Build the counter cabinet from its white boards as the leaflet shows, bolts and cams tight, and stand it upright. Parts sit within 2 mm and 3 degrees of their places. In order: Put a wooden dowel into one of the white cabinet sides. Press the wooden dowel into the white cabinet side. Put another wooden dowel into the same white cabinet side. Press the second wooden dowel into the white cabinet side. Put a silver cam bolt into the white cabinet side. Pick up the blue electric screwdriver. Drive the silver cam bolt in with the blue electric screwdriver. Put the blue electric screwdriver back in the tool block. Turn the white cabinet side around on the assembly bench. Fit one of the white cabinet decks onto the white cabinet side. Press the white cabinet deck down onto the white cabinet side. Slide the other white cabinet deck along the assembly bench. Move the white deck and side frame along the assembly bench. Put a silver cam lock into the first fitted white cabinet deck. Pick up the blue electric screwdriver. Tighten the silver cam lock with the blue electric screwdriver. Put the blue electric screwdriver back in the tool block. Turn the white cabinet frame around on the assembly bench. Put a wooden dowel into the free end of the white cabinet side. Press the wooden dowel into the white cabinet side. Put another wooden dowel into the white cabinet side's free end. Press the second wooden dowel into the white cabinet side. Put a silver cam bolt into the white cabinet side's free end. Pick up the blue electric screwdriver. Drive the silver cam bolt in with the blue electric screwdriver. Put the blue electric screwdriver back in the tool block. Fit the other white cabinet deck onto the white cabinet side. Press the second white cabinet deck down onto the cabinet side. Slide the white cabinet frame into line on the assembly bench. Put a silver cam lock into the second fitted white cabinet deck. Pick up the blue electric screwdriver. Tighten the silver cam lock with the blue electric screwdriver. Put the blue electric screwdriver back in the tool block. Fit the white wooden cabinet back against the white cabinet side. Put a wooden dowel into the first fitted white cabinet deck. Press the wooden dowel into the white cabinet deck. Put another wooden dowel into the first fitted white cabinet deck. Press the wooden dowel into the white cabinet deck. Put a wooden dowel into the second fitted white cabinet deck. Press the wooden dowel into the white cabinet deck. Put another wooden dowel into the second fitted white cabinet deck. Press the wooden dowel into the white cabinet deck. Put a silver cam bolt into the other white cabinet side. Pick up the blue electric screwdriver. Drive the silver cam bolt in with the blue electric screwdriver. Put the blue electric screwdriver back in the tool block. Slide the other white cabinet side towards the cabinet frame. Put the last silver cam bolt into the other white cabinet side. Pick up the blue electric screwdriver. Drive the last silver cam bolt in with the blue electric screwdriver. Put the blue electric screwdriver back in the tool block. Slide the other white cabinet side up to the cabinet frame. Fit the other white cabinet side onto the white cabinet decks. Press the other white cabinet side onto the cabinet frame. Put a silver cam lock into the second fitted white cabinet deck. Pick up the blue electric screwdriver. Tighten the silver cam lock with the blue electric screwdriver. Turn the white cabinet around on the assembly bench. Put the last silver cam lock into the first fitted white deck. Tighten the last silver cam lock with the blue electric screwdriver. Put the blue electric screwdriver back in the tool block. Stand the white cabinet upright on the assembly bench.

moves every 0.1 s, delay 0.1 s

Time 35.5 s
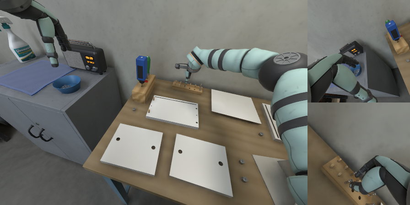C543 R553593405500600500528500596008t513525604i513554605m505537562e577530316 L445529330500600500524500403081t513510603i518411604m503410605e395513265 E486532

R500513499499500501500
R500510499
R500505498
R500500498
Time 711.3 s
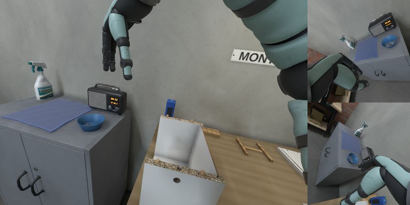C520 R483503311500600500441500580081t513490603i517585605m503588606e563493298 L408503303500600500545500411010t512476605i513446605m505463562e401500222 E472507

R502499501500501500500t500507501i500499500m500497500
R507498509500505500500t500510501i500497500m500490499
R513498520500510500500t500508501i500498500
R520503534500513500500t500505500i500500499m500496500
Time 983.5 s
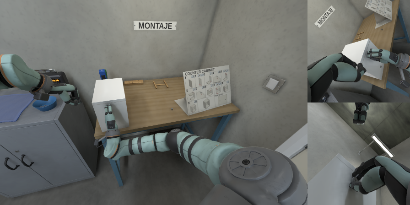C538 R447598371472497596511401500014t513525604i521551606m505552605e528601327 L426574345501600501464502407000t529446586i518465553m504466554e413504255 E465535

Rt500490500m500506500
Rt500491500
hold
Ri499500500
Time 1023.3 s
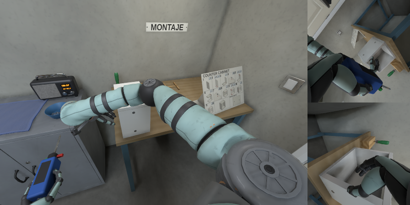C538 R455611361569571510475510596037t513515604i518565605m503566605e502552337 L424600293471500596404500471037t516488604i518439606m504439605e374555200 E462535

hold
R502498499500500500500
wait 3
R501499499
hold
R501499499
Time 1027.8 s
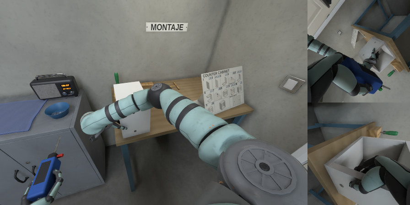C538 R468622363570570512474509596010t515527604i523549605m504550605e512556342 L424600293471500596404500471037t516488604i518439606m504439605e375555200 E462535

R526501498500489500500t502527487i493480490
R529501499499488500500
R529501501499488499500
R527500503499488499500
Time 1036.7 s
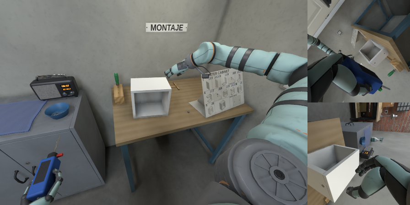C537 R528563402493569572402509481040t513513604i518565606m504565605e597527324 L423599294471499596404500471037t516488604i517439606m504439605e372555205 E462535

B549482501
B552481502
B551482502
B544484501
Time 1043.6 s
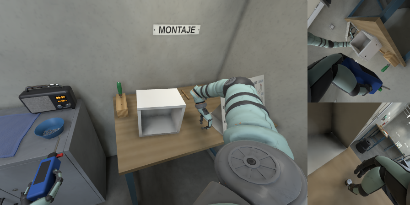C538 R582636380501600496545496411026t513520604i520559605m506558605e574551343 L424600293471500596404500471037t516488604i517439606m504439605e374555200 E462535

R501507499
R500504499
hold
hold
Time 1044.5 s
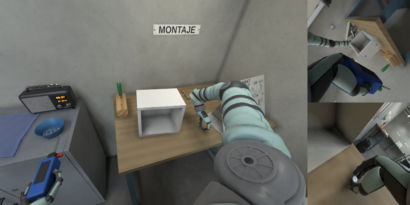C538 R582640380501600496545496411018t513524604i520555605m506554605e573553343 L424600293471500596404500471037t516488604i517439606m504439605e374555200 E462535

Rm500495500
Rt500503500i500495500m500495500
Rt499503500i500495500m500495500
Rt499503500i500495500m500495500
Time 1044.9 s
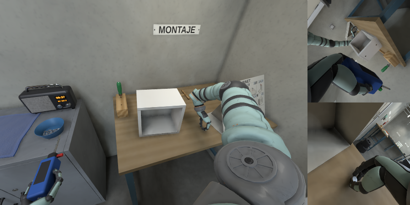C538 R582640380501600496545496411010t513527604i520550605m506549605e573553343 L424600293471500596404500471037t516488605i517439606m504439605e374555200 E462535

Rt500499500i500495500m500499500
Rt500501499i499499499m500499499
Rt501506498i499498499m499497498
Ri499500500m500498499
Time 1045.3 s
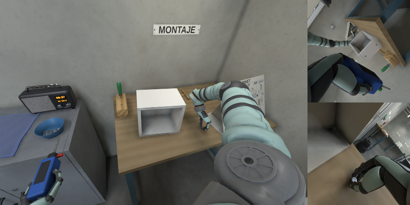C538 R582640380501600496545496411009t513526604i520548605m506547605e573553343 L424600293471500596404500471037t516488605i517439606m504439605e374555200 E462535

Rt500505499
Ri500498499
Rt500503500
hold
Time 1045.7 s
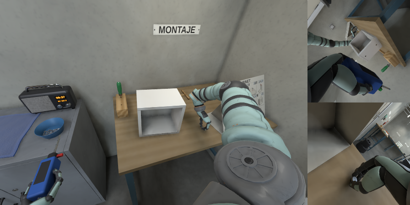C538 R582640380501600496545496411008t513527604i520548605m506547605e573553343 L424600293471500596404500471037t516488605i517439606m504439605e374555200 E462535

hold
hold
hold
hold
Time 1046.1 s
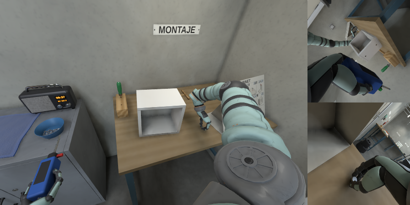C538 R582640380501600496545496411008t513527605i520548605m506547605e573553343 L424600293471500596404500471037t516488605i517439606m504439605e374555200 E462535

hold
Lt498482497m500508497
R501499498
hold
hold
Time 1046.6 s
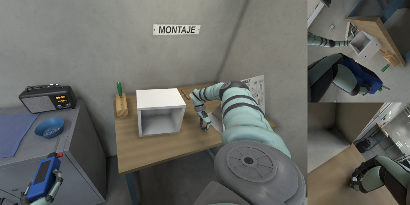C538 R582640380501600497545496411008t513527605i520548605m506547605e573553343 L424600293471500596404500471037t516488604i517439606m504439605e374555200 E462535

hold
R500494499
R500490498
R500486498
R500485498
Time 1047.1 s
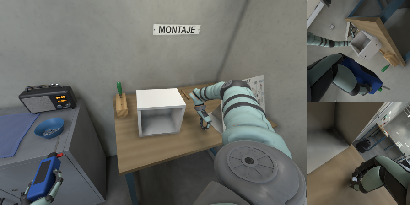C538 R582637379501600496545496411008t513527605i520548605m506547605e574551343 L424600293471500596404500471037t516488604i517439606m504439605e374555200 E462535

R500489499
hold
hold
hold
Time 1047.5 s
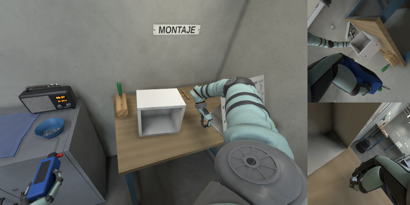C538 R582634380501600497545496411008t513527605i520548605m506547605e575549342 L424600293471500596404500471037t516488604i517439606m504439605e374555200 E462535

R499484498502501500500
R497468497505502501500
R493454495507504502500t500505498i499499500
R489445494509505503500
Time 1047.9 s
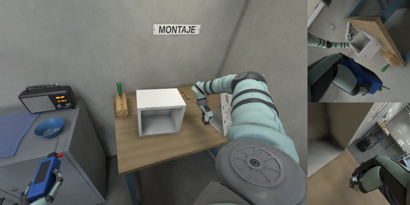C538 R580622379500600503542503409008t513527605i520548605m506547605e581540338 L424600293471500596404500471037t516488604i517439606m504439605e374555200 E462535

R483442493511507504500t500506498
R476444492513509504500t500505499i500497499
R470448491514510504500m499497499
R466451491514511505500
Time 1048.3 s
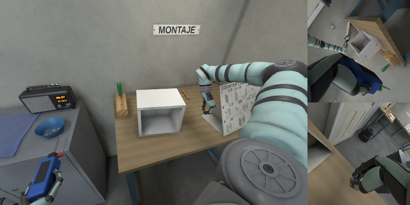C538 R570599377496597523530523408008t513528604i520549605m506547605e593530327 L424600293471500596404500471037t516488604i517439606m504439605e374555200 E462535

R462455491514512506500
R459460491514513506500
R459467492514513505500
R459473492513513505500
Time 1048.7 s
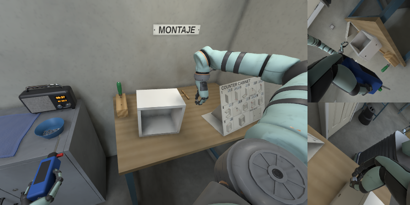C538 R553582375496589545511545411008t513528604i521548605m505547605e597527321 L424600293471500596404500471037t516488604i517439606m504439605e374555200 E462535

R460478492512513505500
R461481493512513505500
R461484494511513505500
R462487494511512505500
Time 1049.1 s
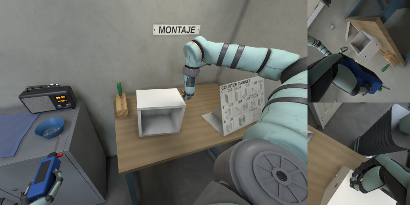C538 R536573373501579561490561421008t513528604i521548605m505547605e594526324 L424600293471500596404500471037t516488604i517439606m504439605e374555200 E462535

R462490494511512505500
R463492495511513504500
R464494496511514504500e478491514
R463496496511514504500e475491515
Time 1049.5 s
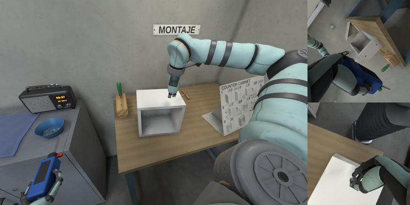C538 R520570372510568573472572436008t513528604i521548605m505547605e587523329 L424600293471500596404500471037t516488604i517439606m504439605e374555200 E462535

R462497496511514504500
R461499496511515504500
R460502497511516503500
R459505497512517503500
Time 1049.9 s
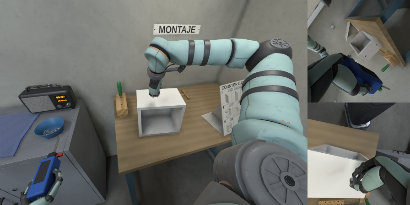C538 R503570371525556579457579457008t513528604i521548605m505547605e571520337 L424599293471500596404500471037t516488604i517439606m504439605e374555200 E462535

R456508498513519503500
R454511499514522503500
R453514500515523503500t499505498i499498499m500498499
R455517502516524502500
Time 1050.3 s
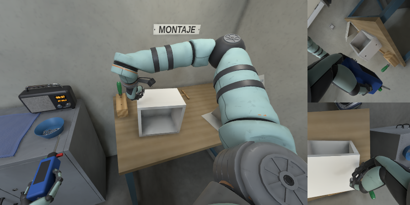C538 R484574371548541577445583490008t513528604i521548605m505547605e545520344 L424599293471500596404500471037t516488604i517439606m504439605e374555200 E462535

R458520503516525501500
R463522504516524500500
R470524505516523499500e434518484
R477525507515524498500e438520478
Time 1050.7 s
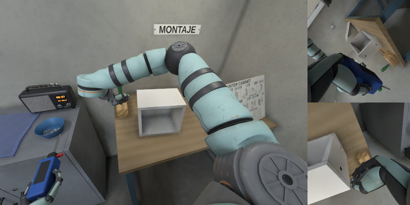C538 R468584373575523562450581530008t512528604i520549605m505547605e514526340 L424599293471500596404500471037t516488604i517439606m504439605e374555200 E462535

R485524509514523498500e446527477
R494522509514522498500
R509522510515522496500
R523520512515522495500
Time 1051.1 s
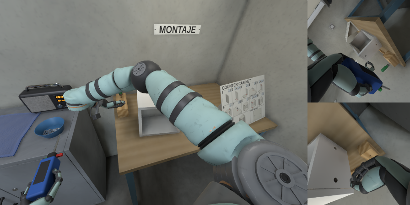C538 R465594376593508536470573562008t512528604i520549605m505547605e495539331 L424599293471500596404500471037t516488604i517439606m504439605e375554200 E462535

R530513511512518496500
R531506508508513497500
R521501504
R509499501501502500500
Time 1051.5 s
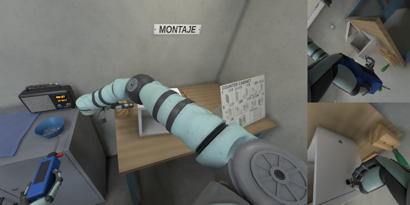C538 R476598379599500517487565575008t512528604i520549605m505547605e495544332 L424599293471500596404500471037t516488604i517439606m504439605e374554200 E462535

hold
hold
hold
R502499499
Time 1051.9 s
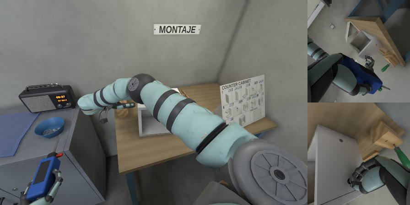C538 R476598379599500516487565575008t512528604i520549605m505547605e495544332 L424599293471500596404500471037t516488604i517439606m504439605e375554200 E462535

R504499500
R506499501
R507499501
R507499500
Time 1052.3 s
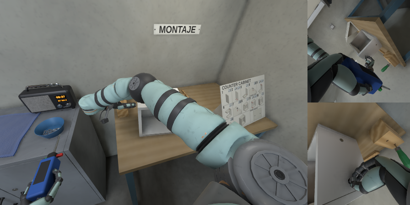C538 R477598379599500517487565575008t512528604i520549605m505547605e496544333 L424599293471500596404500471037t516488604i517439606m504439605e374554200 E462535

R506499500
R505499500
R504498500
R504498500
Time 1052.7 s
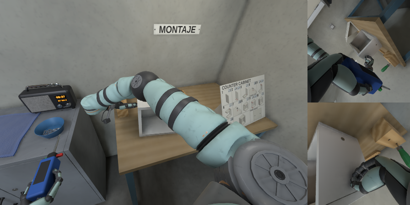C538 R479598379599500516487565575008t512528604i520548605m505547605e497543334 L424599293471500596404500471037t516488604i517439606m504439605e374554200 E462535

R504498500
R504499500
R504499500
hold
hold
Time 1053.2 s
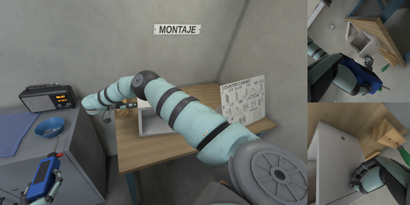C538 R480598379599500516487565575008t512527604i520549605m505547606e498543334 L424599293471500596404500471037t516488604i517439606m504439605e375554200 E462535

Rt500502500i500499500m500499500
Rt499500500i500499500m500499500
Rt500499500i500501500m500501500
Rt500498500i500502500m500502500
Rt500497500i500503500m500503500
Rt500496500i500504500m500504500
Rt500491500i500508500m500511499
Rt501489500m500512499
Rt501489501m500508500
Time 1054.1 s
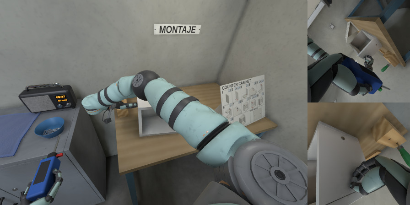C538 R480598379599500516487565575019t512524603i520555605m505555605e498543334 L424599293471500596404500471037t516488604i517439606m504439605e375554200 E462535

Rt501491501m500502500
Rt501493501i500501500
hold
hold
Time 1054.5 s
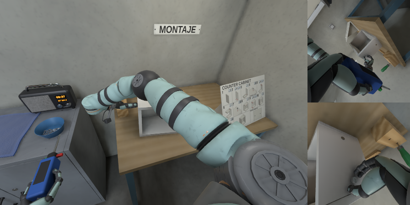C538 R480598379599500516487565575031t513516604i520558605m505559605e498543334 L424599293471500596404500471037t516488604i517439606m504439605e375554200 E462535

Rt500497501
R500498499
R494498498t499498501
R486498497t499503500
R479499496t500507500
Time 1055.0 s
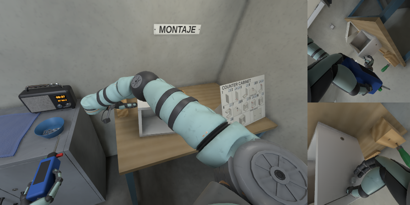C538 R477598379599500516487565575033t513513605i520558605m505559605e494545332 L424599293471500596404500471037t516488604i517439606m504439605e374554200 E462535

R477495495497497506500
R478487494491494516500
R479479494488492522500
R480474493487491525500
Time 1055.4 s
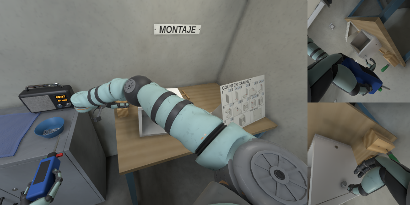C538 R467595377596517521473568568027t513519605i520558605m505559605e496540332 L424599293471500596404500471037t516488604i517439606m504439605e375554200 E462535

R480471493487491525500
R480470493487492525500
R479470493486491525500
R479469493486491524500
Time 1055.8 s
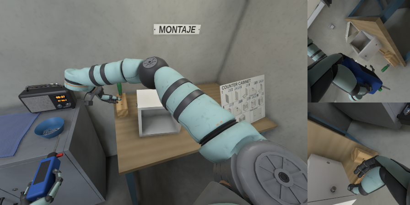C538 R456585375579555526440563549027t513520605i520558605m505559605e507532338 L424599293471500596404500471037t516488604i517439606m504439605e374554200 E462535

R481470494487492524500
R482472494487492525500
R483473494486491525500
R484475495486491525500
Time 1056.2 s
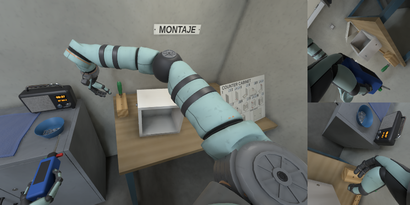C538 R445574372551584521415544528027t513520605i520558605m505559605e516531342 L424599293471500596404500471037t516488604i517439606m504439605e374554200 E462535

R485479495486491525500
R486484496486491525500
R489491497488492522500
R494499498490494517500
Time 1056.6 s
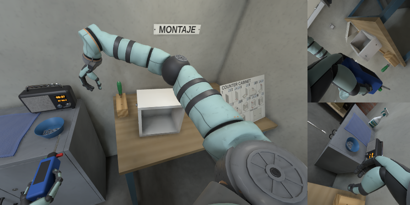C538 R437566370515599506402514510027t513520605i520558605m505559605e522538346 L424599293471500596404500471037t516488604i517439606m504439605e374554200 E462535

R498502499494496512500
R501501499
R502499499499500501500
hold
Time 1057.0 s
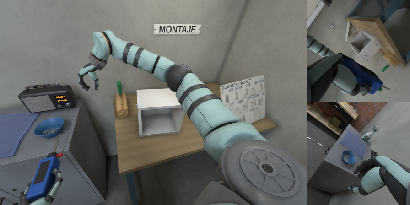C538 R435567369501600500400501504027t513520605i520558605m505559605e524542347 L424599293471500596404500471037t516488604i517439606m504439605e374554200 E462535

hold
B500500496
B500500484
B500500467
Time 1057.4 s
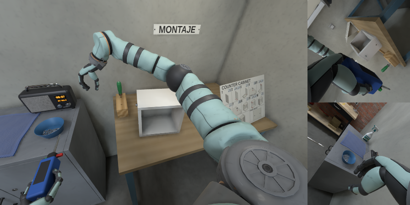C538 R435567369501600499400502504027t513520605i520558605m505559605e526542347 L424599293471500596404500471037t516488604i517439606m504439605e374554201 E462535

B499500451
B499499441
B499499436
B499500435
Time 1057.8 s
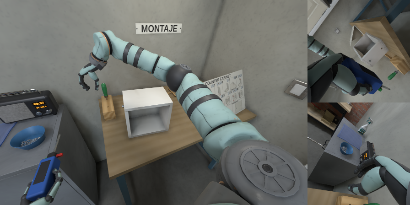C538 R435567369502600499400502504027t513520605i520558605m505559605e528542346 L424599293471500596404500471037t516488604i517439606m504439605e374554203 E462535

B499500440
B499500450
B499500465
B500500483
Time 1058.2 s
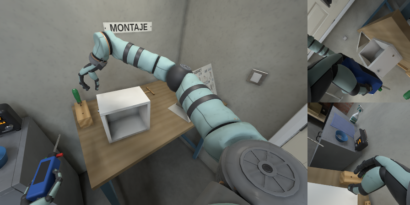C538 R435567369501600499400501504027t513520605i520558605m505559605e525542346 L424599293471500596404500471037t516488604i517439606m504439605e374554201 E462535

hold
hold
hold
hold
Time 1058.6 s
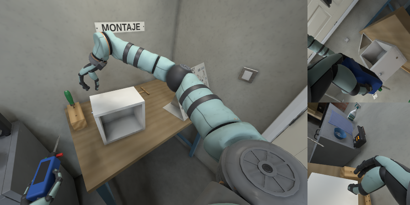C538 R435567369501600499400502504027t513520605i520558605m505559605e524542347 L424599293471500596404500471037t516488604i517439606m504439605e374554200 E462535

hold
Rt499502499 L500496501502501506500
Rt499504499i500496500m500496500 L498495503505502513500
R501499499t500504500 L495495506508504519500
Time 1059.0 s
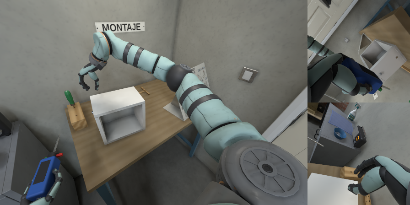C538 R435567369501600499400501504026t513521605i520558605m505559605e524542347 L423599293472496596404495472037t516488604i517439606m504439605e374554200 E462535

R501500499 L491495510509505523500
R502502499t500503500i499499500m500499500 L488496513510505525500
R503503498t500501500m500499500 L487497515510504525500e500492514
R503503498 L486498516510504525500
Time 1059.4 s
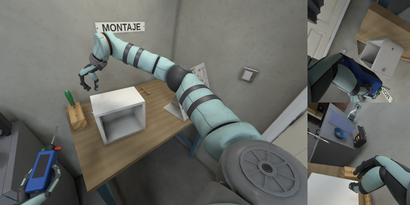C538 R435568369502600499400502504018t513524604i520555605m505556605e525543347 L419597298484474595409466476037t515488604i517439606m504439605e374551204 E462535

R502503499 L485498517510505526500t500482497i500514496m499508498
R502503499500500501500i501500500 L485499518510505525500
R502504498 L484499518510504525500
R502504498 L484499519510504525500
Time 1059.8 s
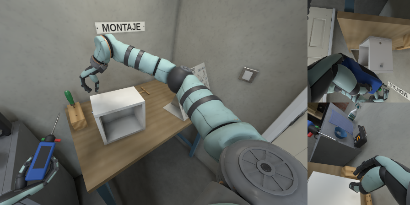C538 R436570369501600499400501504018t513524605i520555605m505555605e526545347 L413597306505457590426438475037t515488604i518438605m502439605e375549210 E462535

R502503498 L483499519510504525500
R502503499 L484498519510504525500
R502503499 L484498519509504525500
R502503499 L484499520510505525500e505497522
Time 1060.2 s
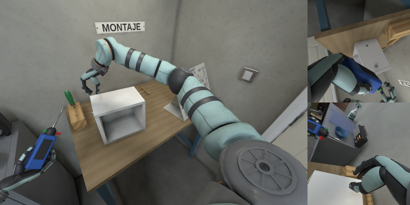C538 R436573368501600499400501504018t513525605i520555605m505555605e527546347 L406597314529450582452418468037t515487604i518438605m502439605e376548218 E462535

R502503499501500500500 L484499520510505525500e506498524
R502504499 L485498520510504525500
R502504498 L485498520510504525500
R502503498500500501500 L485498520510504525500
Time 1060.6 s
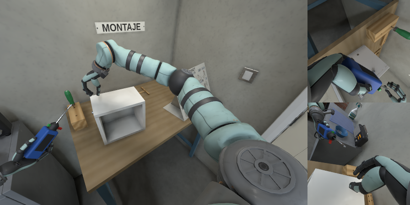C538 R436575368501600500400501504018t513525605i520555605m505555605e527547347 L400598323554455571482412457037t515487604i518438605m502439605e378548227 E462535

R502503498 L486498519510504525500
R502503499 L488498519510504525500
R502503499 L489497519510504525500
R502503498 L490497519510504525500
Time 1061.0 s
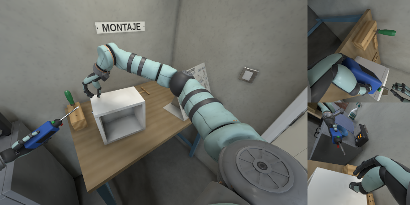C538 R436577368500600500400500504018t513525605i520555605m505555605e528549348 L394598332574469560512418443037t515487604i518438605m502438605e382549235 E462535

R502503498 L492497518510504525500
R502503498 L495496517510504525500
R502503498 L497496515509504524500
R501502499 L501497511508503520500
